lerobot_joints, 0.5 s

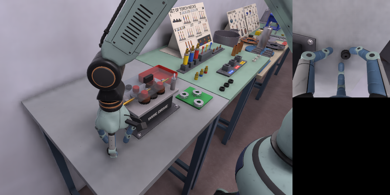R joints -35 33 109 -7 33 -34, 374 277 29, 0 0 -100, 26 97 0, 50, tips 0 -33 147, 28 16 146, -28 16 146. Torso joints 292. Base. Camera 68 484 467, 54 -60 -59, -73 -68 3
{"j1.pos": -35.2, "j2.pos": 32.7, "j3.pos": 108.7, "j4.pos": -7.2, "j5.pos": 33.3, "j6.pos": -34.2, "grip.pos": 35, "thumb_x.pos": 0.0, "thumb_y.pos": -32.9, "thumb_z.pos": 146.7, "index_x.pos": 28.4, "index_y.pos": 16.1, "index_z.pos": 146.5, "middle_x.pos": -28.5, "middle_y.pos": 16.4, "middle_z.pos": 146.4, "t1.pos": 291.6, "forward.pos": 0.0, "left.pos": 0.0, "turn_left.pos": 0.0}

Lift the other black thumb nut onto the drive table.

{"j1.pos": -35.2, "j2.pos": 34.1, "j3.pos": 108.8, "j4.pos": -7.4, "j5.pos": 31.8, "j6.pos": -33.9, "grip.pos": 27, "thumb_x.pos": 0.0, "thumb_y.pos": -32.9, "thumb_z.pos": 146.7, "index_x.pos": 20.4, "index_y.pos": 11.1, "index_z.pos": 148.5, "middle_x.pos": -20.5, "middle_y.pos": 11.4, "middle_z.pos": 148.5, "t1.pos": 291.7, "forward.pos": 0.0, "left.pos": 0.1, "turn_left.pos": 0.0}
